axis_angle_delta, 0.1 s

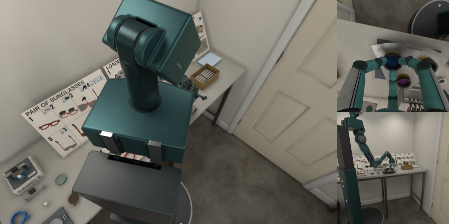R 498 -86 71, 1 0 -100, -63 78 -1, 32, tips 0 -25 153, 20 12 152, -21 12 153. Base. Camera -200 -91 965, 56 10 -82, 20 -98 2

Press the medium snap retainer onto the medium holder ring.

position: -0.1 0.1 0.4; rotation: 0.45 0.89 -0.03 0.3; gripper: 4.9; thumb: 0.0 -0.8 0.1; index: 1.1 0.6 0.2; middle: -1.0 0.6 0.1
base: 0.0 0.0 0.0
